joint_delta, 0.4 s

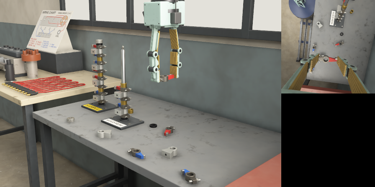R joints 53 45 88 -1 46 38, 560 -696 989, 1 -2 -100, 100 0 1, 82. Torso joints 162. Camera -299 -1497 1227, 66 71 -26, 73 -68 -1

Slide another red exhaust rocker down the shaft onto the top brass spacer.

R456435561506517221490
